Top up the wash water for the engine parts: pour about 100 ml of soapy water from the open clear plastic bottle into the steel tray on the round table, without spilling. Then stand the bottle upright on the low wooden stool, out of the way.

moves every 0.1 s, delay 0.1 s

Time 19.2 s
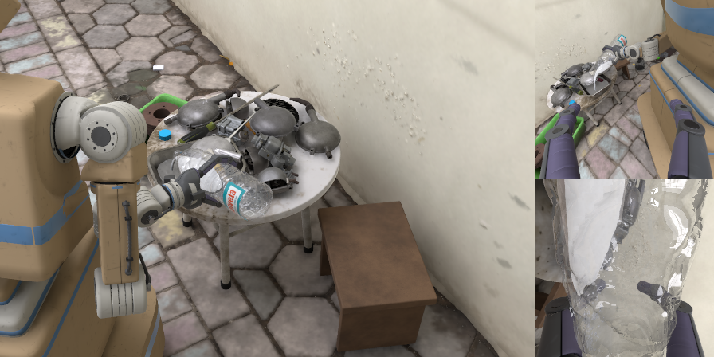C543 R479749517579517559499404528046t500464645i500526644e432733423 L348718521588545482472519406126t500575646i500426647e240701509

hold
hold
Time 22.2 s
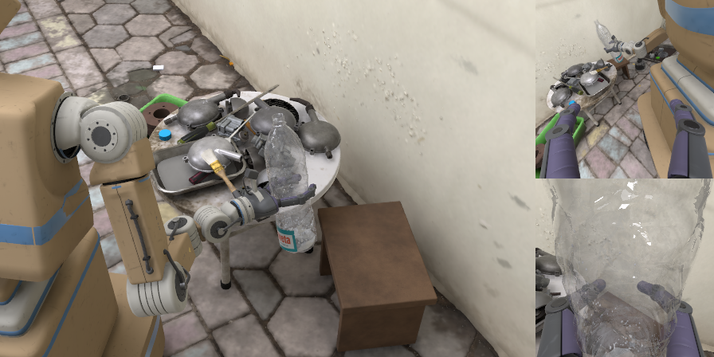C543 R522749508587500550548474416045t500464645i500526644e449731422 L348718521588545482472518406126t500575646i500426647e240701509

R544507496512507507500e516504519
R546510496510507505500e518504522
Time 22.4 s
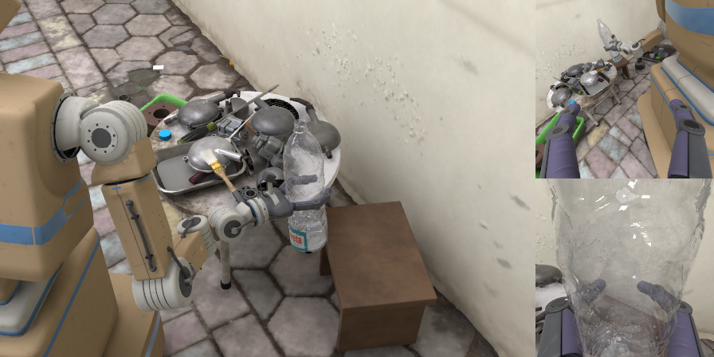C543 R531751507589500545545486412045t500464645i500526644e451732426 L348718521588545482472518406126t500575646i500426647e240701509

R550512496508507504500e519503525
R551514496506506504500
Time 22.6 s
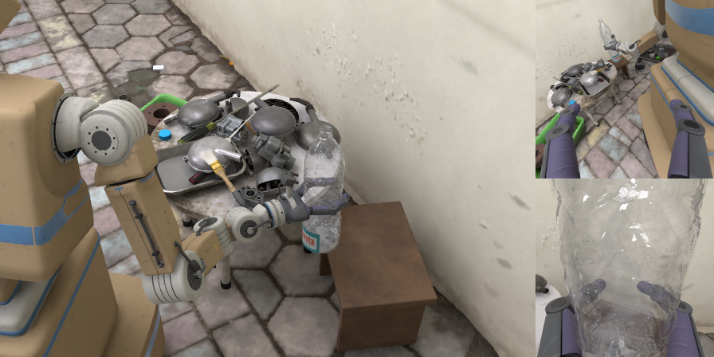C543 R542754505591499540540493409045t500464645i500526644e455733430 L348718521587545482472518406126t500575646i500426647e240701509

R548515497503504503500
R545517497502503502500
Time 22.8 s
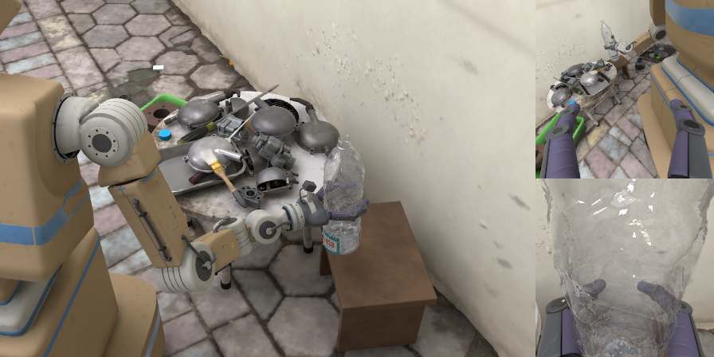C543 R553757504593499537537498407045t500464645i500526644e459734436 L348718521587545482472519406126t500575646i500426647e240701509

R539520498501502501500
R530520499
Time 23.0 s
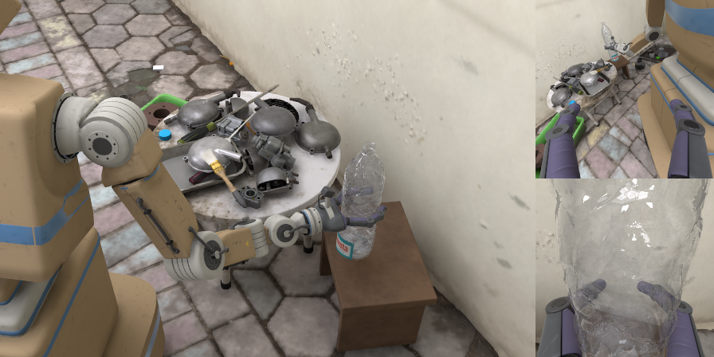C543 R563762504594499535535500406045t500465645i500526644e463733443 L348718521587545482472519406126t500575646i500426647e240701509

R521519499
R513518499
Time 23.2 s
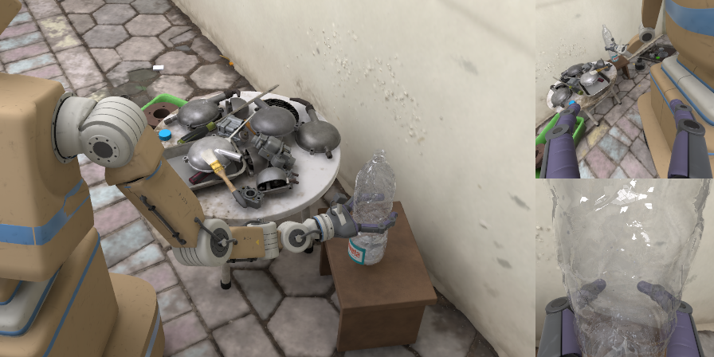C543 R569766503594499535535500406045t500465645i500526644e467733451 L348718521587545482472518406126t500575646i500426647e240701509

R507514499
R503510500
